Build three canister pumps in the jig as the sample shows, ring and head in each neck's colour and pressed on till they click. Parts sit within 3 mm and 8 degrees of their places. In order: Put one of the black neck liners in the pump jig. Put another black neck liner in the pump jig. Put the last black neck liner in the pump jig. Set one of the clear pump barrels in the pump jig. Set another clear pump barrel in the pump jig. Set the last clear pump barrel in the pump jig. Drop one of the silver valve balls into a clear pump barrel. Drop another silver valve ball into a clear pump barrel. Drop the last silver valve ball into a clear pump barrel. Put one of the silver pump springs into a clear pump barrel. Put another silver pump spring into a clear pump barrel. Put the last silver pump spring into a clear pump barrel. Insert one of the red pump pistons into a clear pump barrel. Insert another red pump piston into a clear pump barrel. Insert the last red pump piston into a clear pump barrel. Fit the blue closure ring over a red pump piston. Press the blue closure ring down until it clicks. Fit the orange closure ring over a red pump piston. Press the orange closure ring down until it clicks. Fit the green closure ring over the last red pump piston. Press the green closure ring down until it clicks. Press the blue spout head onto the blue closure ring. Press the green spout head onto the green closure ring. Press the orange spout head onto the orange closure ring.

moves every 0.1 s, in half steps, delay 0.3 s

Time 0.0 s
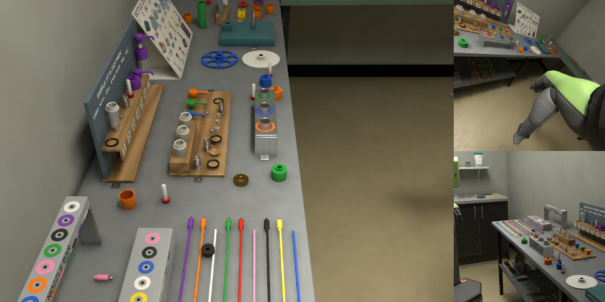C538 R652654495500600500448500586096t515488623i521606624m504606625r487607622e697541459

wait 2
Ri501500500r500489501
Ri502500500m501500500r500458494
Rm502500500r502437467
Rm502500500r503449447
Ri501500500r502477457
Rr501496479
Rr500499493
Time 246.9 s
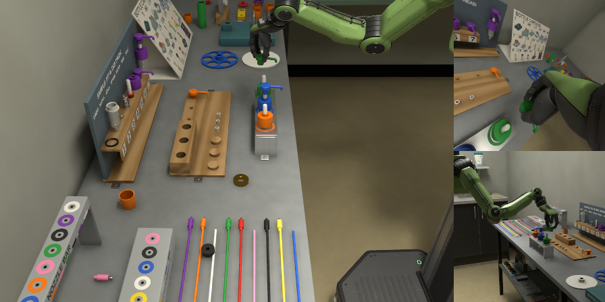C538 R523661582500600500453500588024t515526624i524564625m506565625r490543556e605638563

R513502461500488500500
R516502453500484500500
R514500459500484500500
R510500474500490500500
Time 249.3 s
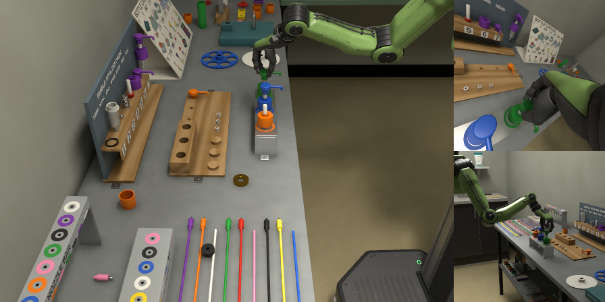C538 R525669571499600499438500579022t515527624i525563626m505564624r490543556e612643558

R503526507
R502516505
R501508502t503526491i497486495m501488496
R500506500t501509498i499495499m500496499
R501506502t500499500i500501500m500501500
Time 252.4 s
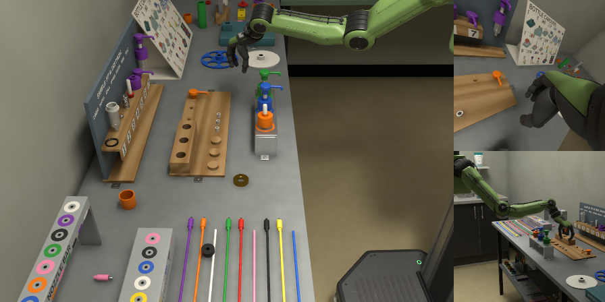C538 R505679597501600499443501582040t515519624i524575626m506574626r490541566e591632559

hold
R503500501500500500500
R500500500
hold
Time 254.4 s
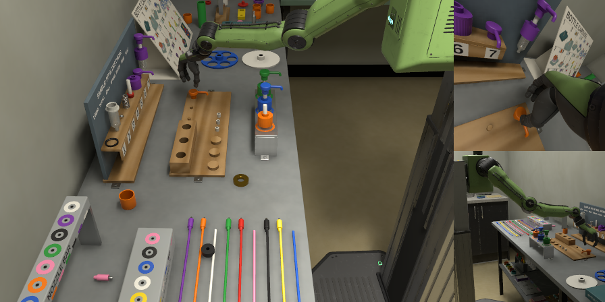C538 R464692599500600500437500577040t515519624i524575626m506574626r490541566e550629557

hold
hold
hold
hold
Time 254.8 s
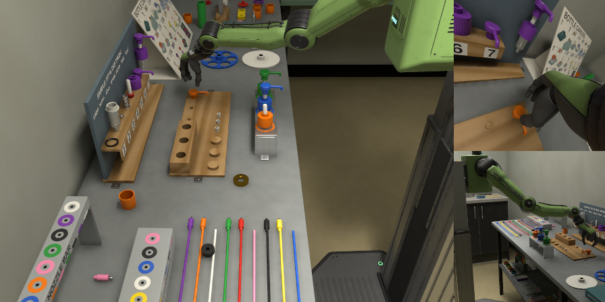C538 R465692600500600500437500577040t515519624i524575626m506574626r490541566e550629557

hold
R499516498500498500500
R501526497500494500500
R501522497
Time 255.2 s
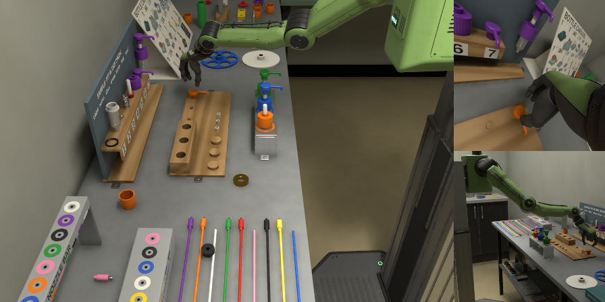C538 R465691599500600500437500577040t515519624i524575626m506574626r490541566e550629557

hold
hold
hold
R502514499500498500500
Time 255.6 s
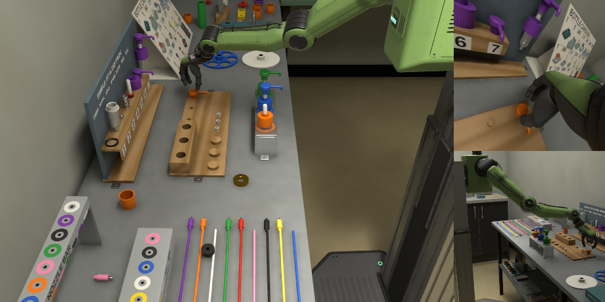C538 R465695599500600500435500576040t515519624i524575626m506574626r490541566e549629556

R504530498500494500500
R503532497500494500500
R502524499500496500500
R500512500500498500500
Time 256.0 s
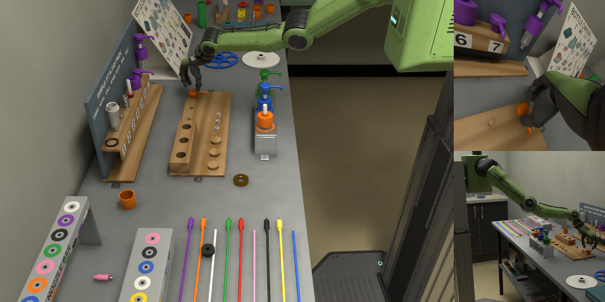C538 R465697599500600500434500575040t515519624i524575626m506574626r490541566e549629556

hold
R499500498
Rt500504500i499495500m500495500
Rt500505500i499494500
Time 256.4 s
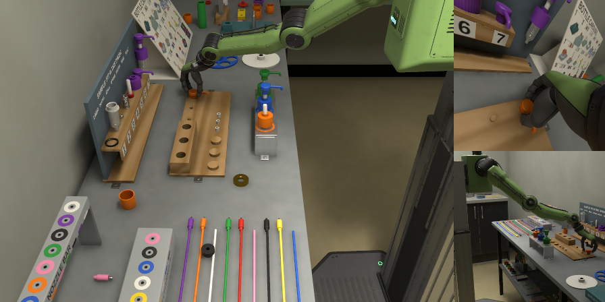C538 R465701599500600500432500573040t515519624i524575626m506574626r490541566e547628555

Ri500494500m500495500
Rt500504500i500494500m500495500
Rt500503500i500494500m500495500
Rt500503500i500494500m500494500
Rt500504500i500499499m500500499
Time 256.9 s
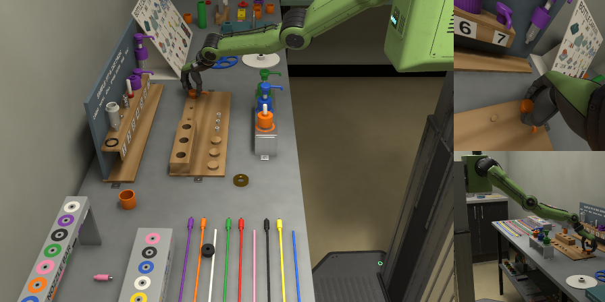C538 R465701599500600500432500573031t515523624i523569626m506569626r490541566e547628555

Rt500503500i500497499m500498499
Rt501509498i499495498m500495498r500500498
Rt501513496i499492498m500492497r500500497
Rt501513496
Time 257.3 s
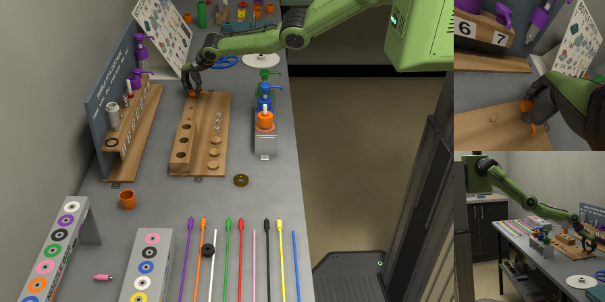C538 R465701599500600500432500573026t515525624i524565626m506566626r490541566e547628555

Rt501513496i499491498m500492497r500500497
Rt501513497r500500497
hold
Rr500500497
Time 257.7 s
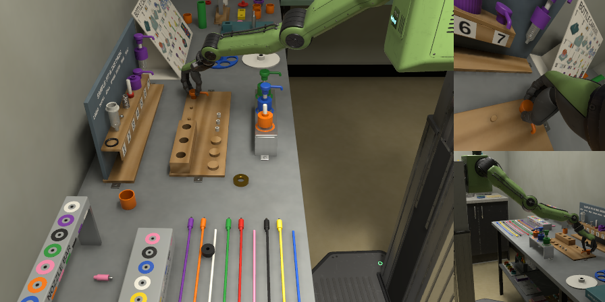C538 R465701599500600500432500573024t515527624i524565625m506565625r490541563e547628555

R500496500
R500484500500502500500
R500466500500506500500r500501498
R500446500500510500500
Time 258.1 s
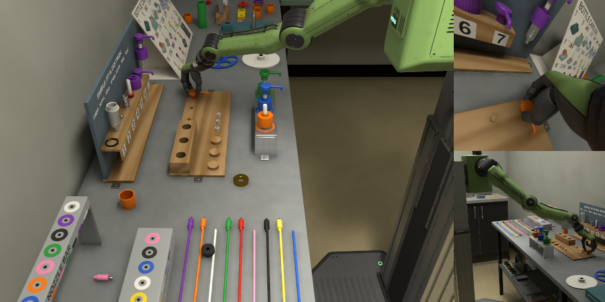C538 R465701599500600500432500573023t515526624i524564625m506565625r490541560e547628555

R500436500500512500500
R500442500500510500500t501514496m500493498r500501499
R500458500500506500500
R499478498
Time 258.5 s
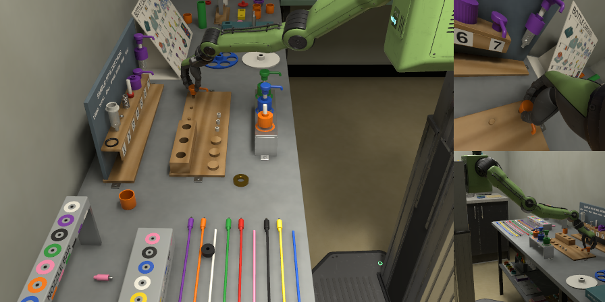C538 R465695599500600500435500576023t515526624i524564625m506565625r490542557e550630556

hold
hold
hold
B497500503
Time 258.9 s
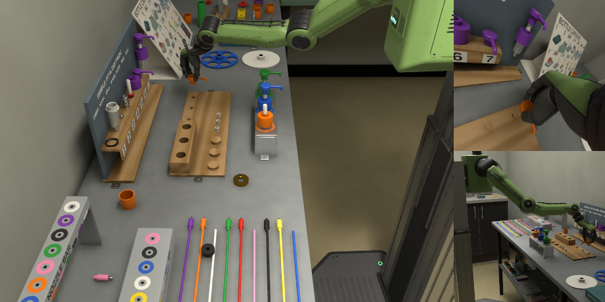C538 R465687599500600500438500579023t515526624i524564625m506565625r490542557e552630558

B489500512
B477499525
B465499539
R505494496 B454498550
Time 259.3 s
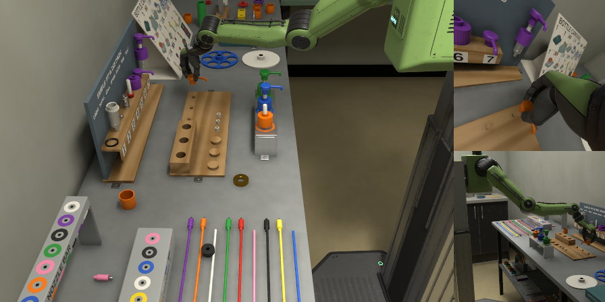C538 R465686598500600500438500579023t515526624i524564625m506565625r490542556e552630557

B445497559
B438496568
B433496572
R502498499 B432495574
